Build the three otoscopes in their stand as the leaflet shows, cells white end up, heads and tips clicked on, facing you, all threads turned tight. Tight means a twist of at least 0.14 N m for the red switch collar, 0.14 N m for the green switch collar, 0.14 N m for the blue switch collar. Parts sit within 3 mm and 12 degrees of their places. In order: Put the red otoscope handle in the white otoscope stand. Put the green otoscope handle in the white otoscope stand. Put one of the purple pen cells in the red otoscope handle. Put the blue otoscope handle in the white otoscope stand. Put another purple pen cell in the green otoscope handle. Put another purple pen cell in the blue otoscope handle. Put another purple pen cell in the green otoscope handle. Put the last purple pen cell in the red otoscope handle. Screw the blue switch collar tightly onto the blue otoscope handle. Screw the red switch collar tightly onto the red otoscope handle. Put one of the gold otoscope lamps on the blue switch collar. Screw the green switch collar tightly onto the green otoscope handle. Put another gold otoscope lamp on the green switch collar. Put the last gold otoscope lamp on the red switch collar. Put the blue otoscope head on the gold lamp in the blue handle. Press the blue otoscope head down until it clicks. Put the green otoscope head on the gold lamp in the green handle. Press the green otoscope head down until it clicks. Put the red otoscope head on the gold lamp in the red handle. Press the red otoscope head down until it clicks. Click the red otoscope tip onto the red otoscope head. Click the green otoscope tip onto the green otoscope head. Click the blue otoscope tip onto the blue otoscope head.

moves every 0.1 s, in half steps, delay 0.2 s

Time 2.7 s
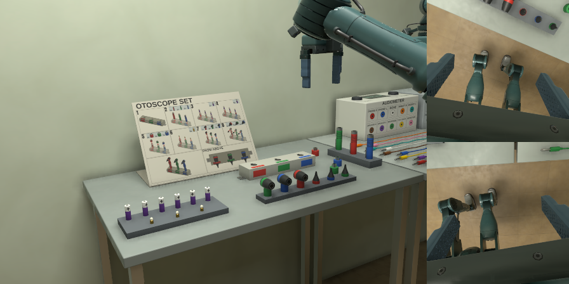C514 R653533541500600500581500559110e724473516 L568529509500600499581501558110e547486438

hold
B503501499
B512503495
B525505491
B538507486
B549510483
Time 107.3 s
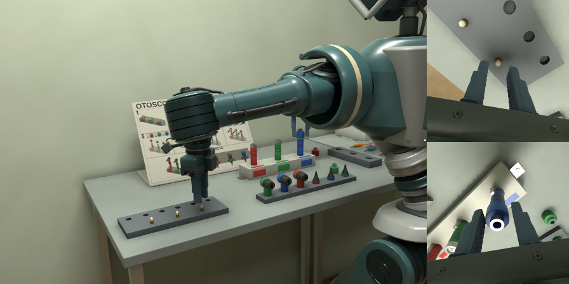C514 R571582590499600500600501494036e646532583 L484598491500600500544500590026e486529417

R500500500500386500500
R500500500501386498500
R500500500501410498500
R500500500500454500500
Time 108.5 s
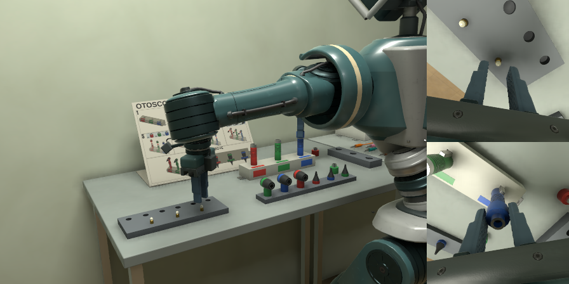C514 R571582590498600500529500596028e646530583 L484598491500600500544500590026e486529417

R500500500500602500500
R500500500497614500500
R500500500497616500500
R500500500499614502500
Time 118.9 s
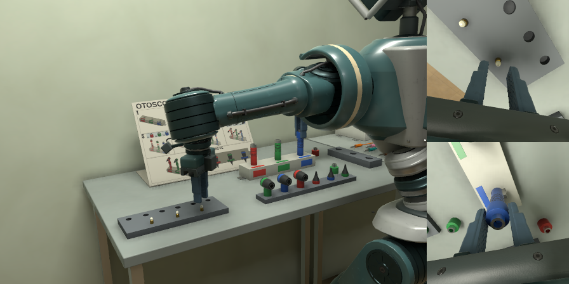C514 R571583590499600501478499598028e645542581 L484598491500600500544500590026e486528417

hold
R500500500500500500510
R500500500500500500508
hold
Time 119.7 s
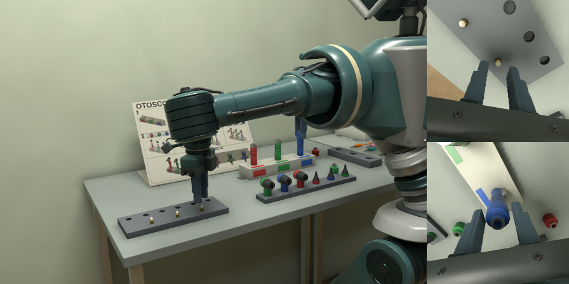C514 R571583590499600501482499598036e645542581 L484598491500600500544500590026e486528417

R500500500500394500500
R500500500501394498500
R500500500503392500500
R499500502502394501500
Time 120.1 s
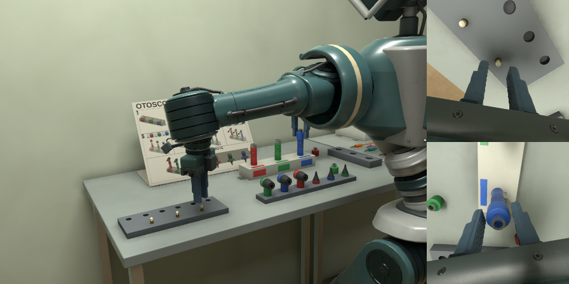C514 R571583590499600500425499566036e645541581 L484598491500600500544500590026e486528417

R500500500500392500500
R500500500501392498500
R500500500501394498500
R500500500500392500500
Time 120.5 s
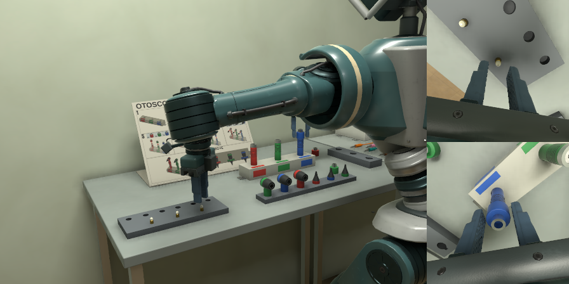C514 R571583590499600500400499504036e646538582 L484598491500600500544500590026e486528417

R502500501500394500500
R502500501501392498500
R500500500501392498500
R498500499500392500500
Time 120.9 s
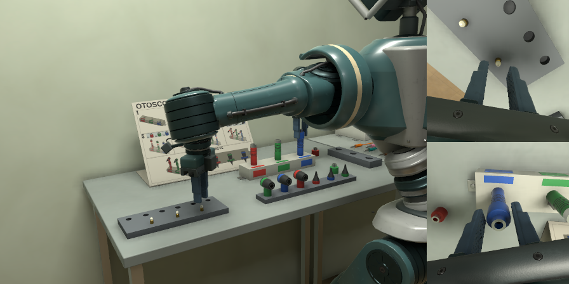C514 R571583590499600500433499426036e646536582 L484598491500600500544500590026e486528417

R500500500500394500500
R500500500500394500500
R500500500500394500500
R500500500500392500500
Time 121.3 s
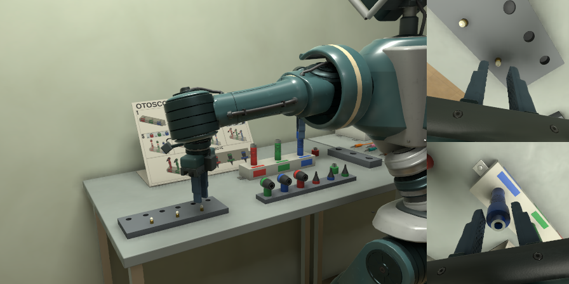C514 R571583590499600500495500400036e646534583 L484598491500600500544500590026e486528417

R500500500503392500500
R500500500503394500500
R500500500500394500500
R500500500500392500500
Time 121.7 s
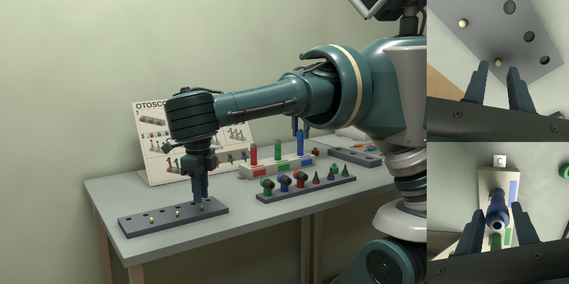C514 R571583590499600501573502432036e646533583 L484598491500600500544500590026e486528417

R500500500501392498500
R500500500501392498500
R500500500501392498500
R500500500500392500500
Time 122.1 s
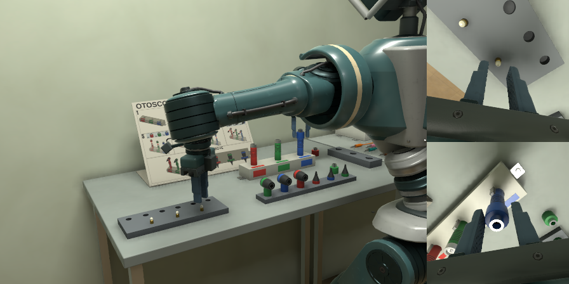C514 R571583590499600501600501503036e646532583 L484598491500600500544500590026e486528417

R500500500500392500500
R500500500501394498500
R500500500501394498500
R500500500500416500500
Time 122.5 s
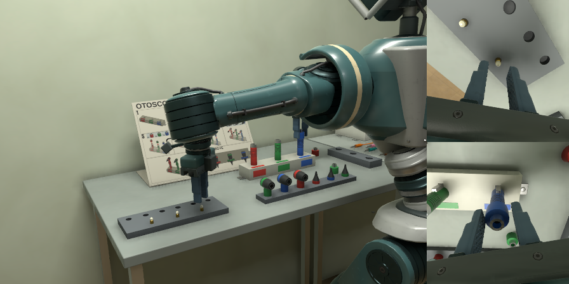C514 R571583590498600500569501573036e646531583 L484598491500600500544500590026e486528417

R500500500500458500500
R500500500500488500500
hold
R500500500500500500487
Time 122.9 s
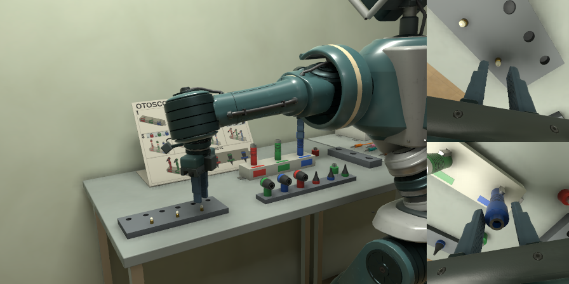C514 R571583590499600500528500596036e646530583 L484598491500600500544500590026e486528417

hold
hold
hold
R500500500500524500500
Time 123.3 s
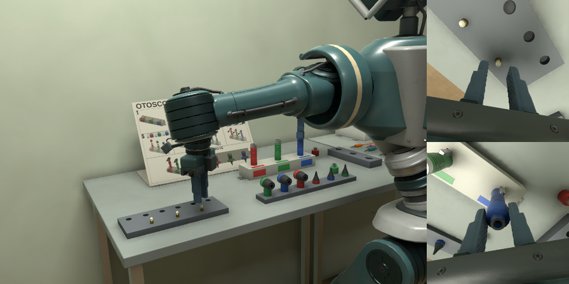C514 R571583590499600500527500596028e646530583 L484598491500600500544500590026e486528417

R500500500500568500493
R500500500500600500500
R500500500499610502500
R500500500499612502500
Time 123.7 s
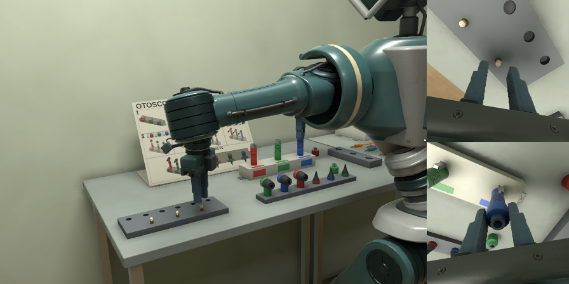C514 R571583590499600500555500583028e646530583 L484598491500600500544500590026e486528417

R500500500499612502504
R500500500499612502500
R500500500499612502500
R499500502499612502500
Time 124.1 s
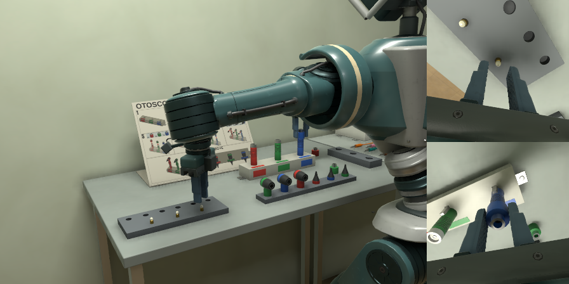C514 R571583590499600500598501517028e646531583 L484598491500600500544500590026e486528417

R499500502499612502500
R499500502500612500500
R500500500502612501500
R500500500502610501500
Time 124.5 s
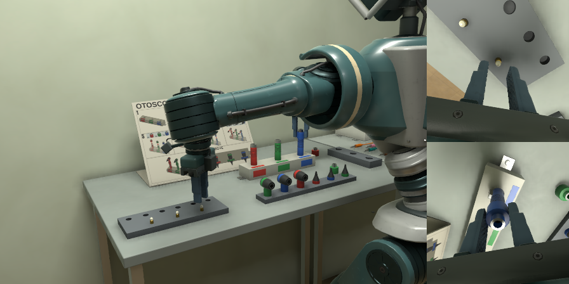C514 R571583590499600500580501441028e646533583 L484598491500600500544500590026e486528417

R499500502500612503500
R499500502499612502500
R499500502500612500500
R500500500500612500500
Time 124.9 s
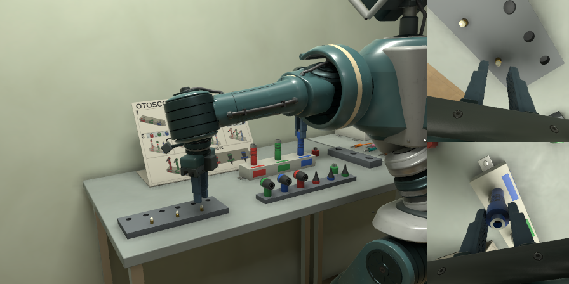C514 R571583590499600500513500401028e646534583 L484598491500600500544500590026e486528417

R502500501502612501500
R502500501502612501500
R502500501500612500500
R502500501498614499500
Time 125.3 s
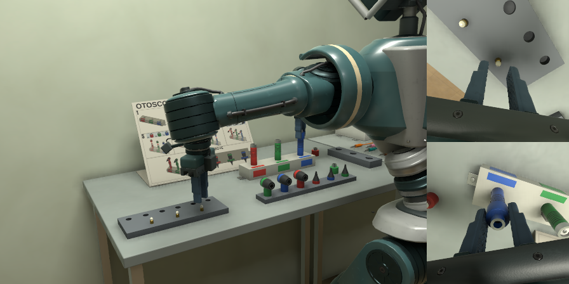C514 R571583590498600500438499422028e646536582 L484598491500600500544500590026e486528417

R500500500499614502500e500516497
R502502501500590500500
R502502501500546500500
hold
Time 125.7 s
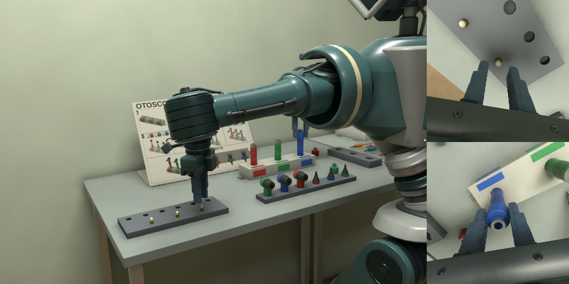C514 R571583590499600500402499481029e646538582 L484598491500600500544500590026e486529417

hold
R502502501500522500500
R502502501500540500500
R502502501500534500500
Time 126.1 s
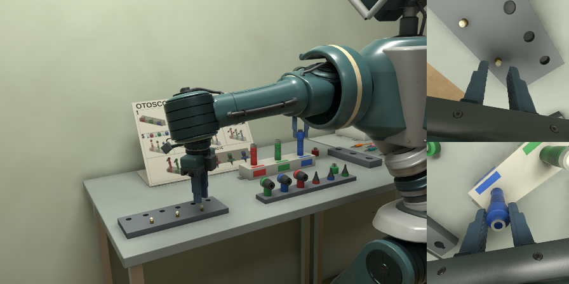C514 R571583590499600501400499502028e645539582 L484598491500600500544500590026e486529417

hold
hold
hold
R503500502500502500518
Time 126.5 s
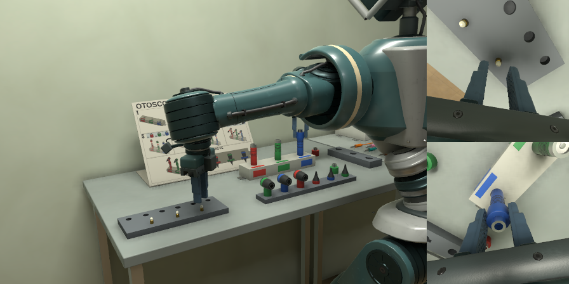C514 R571583590498600501402498519028e645539582 L484598491500600500544500590026e486529416

hold
hold
hold
hold
hold
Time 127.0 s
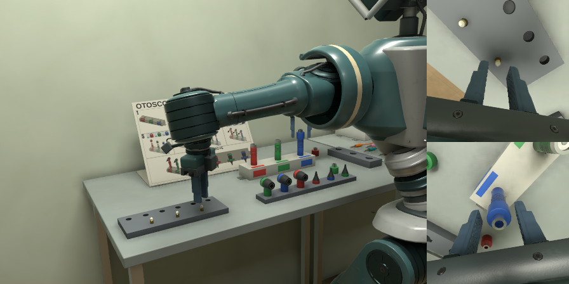C514 R571583590498600501402498520046e646539582 L484598491500600500544500590026e486529417

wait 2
R499474502
R500448503
R506440509500494500500
R516452519498486499500e510456507
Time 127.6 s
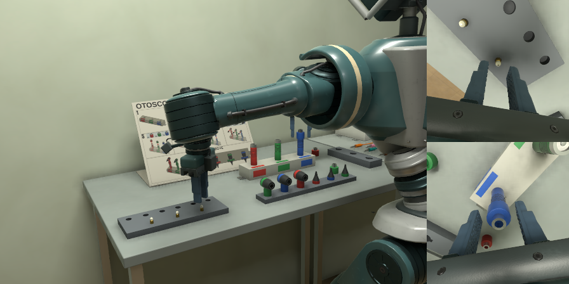C514 R571581590499600501402498520046e645538582 L484598491500600500544500590026e486529417

R525478534498474499500e522464507
R531508543500466500500
R534534548500462500500
R538546553501460498500
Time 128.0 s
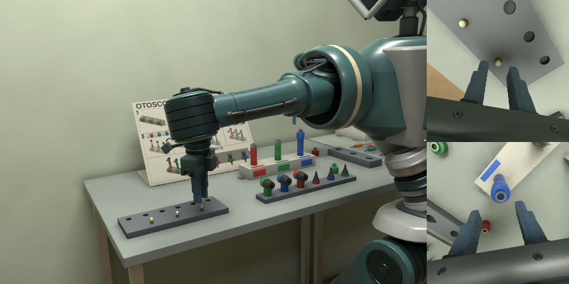C514 R574571594499600500400499510046e648531583 L484598491500600500544500590026e486529417

R537550550500460497500
R534550548500460500500
R534552548500460500500
R536556549500460500500
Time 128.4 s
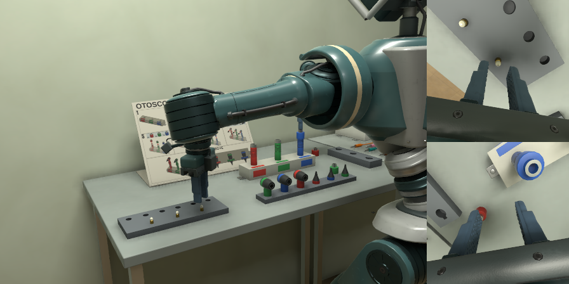C514 R582580605499600500402499481046e653533583 L484598491500600500544500590026e486529416

R536556549501462498500
R532556544501464498500
R523544530500472500500
R512530517500480500500
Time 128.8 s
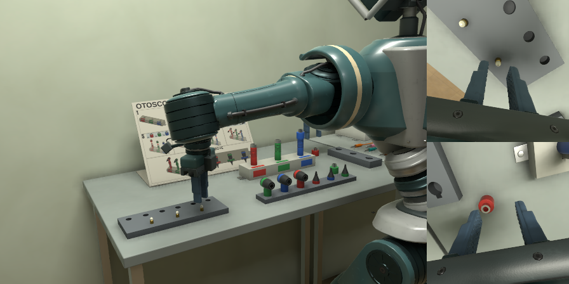C514 R589591615500600500411500454046e657537583 L484598491500600500544500590026e486529416

R505514506
R500504500500496500500
R500500500
hold
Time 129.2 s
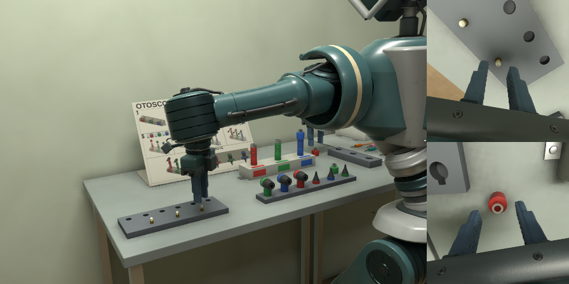C514 R592598619500600500419500441046e657540582 L484598491500600500544500590026e486529416

R500502500
R499518502
R499536504503500500500
R499546504
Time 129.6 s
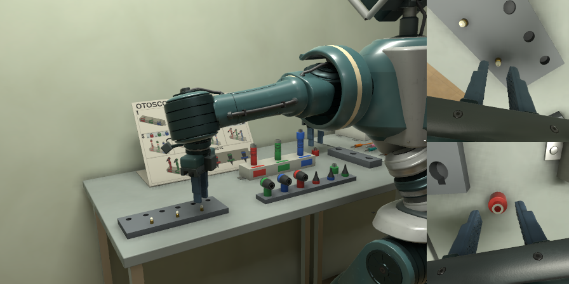C514 R592599619500600500419500441046e657540582 L484598491500600500544500590026e486529416

R499540502
R498524499
hold
R500500500
